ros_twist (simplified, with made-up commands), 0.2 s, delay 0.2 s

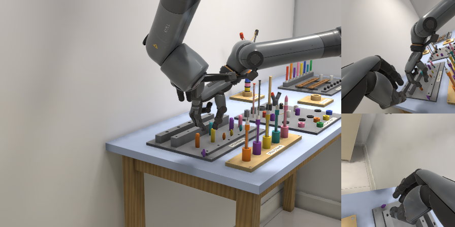R 525 -73 94, 0 0 -100, 81 58 0, 18, tips 16 29 123, 25 64 124, 6 64 125, -13 40 67. L 487 87 207, 17 -48 -86, -50 71 -50, 14, tips 17 -32 124, 25 -62 124, 6 -62 125, -14 -63 121. Camera -12 1062 491, 48 -83 -28, -87 -50 -1

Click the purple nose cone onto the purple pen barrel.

right_twist: {linear: {x: 0.003, y: 0.004, z: -0.036}, angular: {x: 0.00, y: 0.00, z: 0.00}}
right_gripper: {position: 0.019}
right_thumb: {thumb_x: 0.000, thumb_y: 0.000, thumb_z: 0.000}
right_index: {index_x: 0.000, index_y: 0.000, index_z: 0.000}
right_middle: {middle_x: 0.000, middle_y: 0.000, middle_z: 0.000}
right_ring: {ring_x: 0.000, ring_y: 0.000, ring_z: 0.000}
left_twist: {linear: {x: 0.000, y: 0.000, z: 0.000}, angular: {x: 0.00, y: 0.00, z: 0.00}}
left_gripper: {position: 0.014}
left_thumb: {thumb_x: 0.000, thumb_y: 0.000, thumb_z: 0.000}
left_index: {index_x: 0.000, index_y: 0.000, index_z: 0.000}
left_middle: {middle_x: 0.000, middle_y: 0.000, middle_z: 0.000}
left_ring: {ring_x: 0.000, ring_y: 0.000, ring_z: 0.000}
